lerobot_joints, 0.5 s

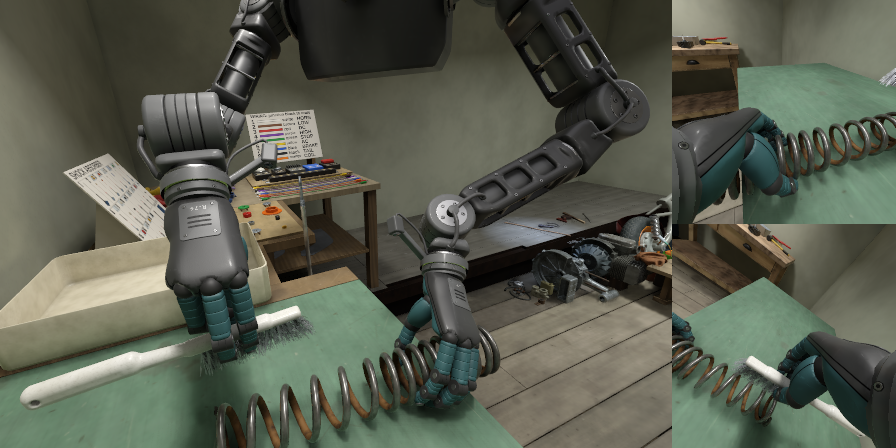R joints 39 7 -47 72 31 -60 0, 605 34 975, 0 -1 -100, 75 66 0, 11, tips 15 33 125, 24 58 125, 5 59 125, -10 43 56. L joints 5 38 -51 99 -21 -51 125, 475 182 848, 37 -41 -83, -75 -66 0, 51, tips 13 -14 124, 21 -80 125, 3 -81 125, -13 -81 121. Torso joints 523. Base. Camera 801 239 1182, -85 -39 -35, -39 92 -7
{"right_j1.pos": 38.9, "right_j2.pos": 6.7, "right_j3.pos": -46.6, "right_j4.pos": 72.3, "right_j5.pos": 31.3, "right_j6.pos": -59.7, "right_j7.pos": -0.4, "right_grip.pos": 11, "right_thumb_x.pos": 14.8, "right_thumb_y.pos": 32.9, "right_thumb_z.pos": 124.6, "right_index_x.pos": 24.0, "right_index_y.pos": 58.3, "right_index_z.pos": 125.2, "right_middle_x.pos": 5.3, "right_middle_y.pos": 59.1, "right_middle_z.pos": 125.2, "right_ring_x.pos": -10.2, "right_ring_y.pos": 42.7, "right_ring_z.pos": 55.5, "left_j1.pos": 4.7, "left_j2.pos": 38.5, "left_j3.pos": -50.5, "left_j4.pos": 99.3, "left_j5.pos": -21.4, "left_j6.pos": -50.7, "left_j7.pos": 125.4, "left_grip.pos": 53, "left_thumb_x.pos": 12.6, "left_thumb_y.pos": -14.4, "left_thumb_z.pos": 124.3, "left_index_x.pos": 21.0, "left_index_y.pos": -80.2, "left_index_z.pos": 125.3, "left_middle_x.pos": 3.1, "left_middle_y.pos": -81.1, "left_middle_z.pos": 125.4, "left_ring_x.pos": -12.8, "left_ring_y.pos": -80.9, "left_ring_z.pos": 121.4, "t1.pos": 523.1, "forward.pos": 0.0, "left.pos": 0.0, "turn_left.pos": 0.0}

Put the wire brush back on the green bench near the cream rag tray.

{"right_j1.pos": 38.9, "right_j2.pos": 6.6, "right_j3.pos": -46.6, "right_j4.pos": 72.1, "right_j5.pos": 31.3, "right_j6.pos": -59.7, "right_j7.pos": -0.4, "right_grip.pos": 0, "right_thumb_x.pos": 16.8, "right_thumb_y.pos": 53.8, "right_thumb_z.pos": 117.4, "right_index_x.pos": 22.1, "right_index_y.pos": 48.4, "right_index_z.pos": 121.4, "right_middle_x.pos": 6.0, "right_middle_y.pos": 50.8, "right_middle_z.pos": 121.4, "right_ring_x.pos": -10.2, "right_ring_y.pos": 42.5, "right_ring_z.pos": 56.1, "left_j1.pos": 4.7, "left_j2.pos": 39.2, "left_j3.pos": -50.0, "left_j4.pos": 101.7, "left_j5.pos": -20.3, "left_j6.pos": -52.2, "left_j7.pos": 124.4, "left_grip.pos": 38, "left_thumb_x.pos": 18.1, "left_thumb_y.pos": -39.8, "left_thumb_z.pos": 119.5, "left_index_x.pos": 20.4, "left_index_y.pos": -67.9, "left_index_z.pos": 124.2, "left_middle_x.pos": 3.9, "left_middle_y.pos": -70.6, "left_middle_z.pos": 123.5, "left_ring_x.pos": -12.1, "left_ring_y.pos": -75.0, "left_ring_z.pos": 120.9, "t1.pos": 523.5, "forward.pos": 0.0, "left.pos": 0.0, "turn_left.pos": 0.0}
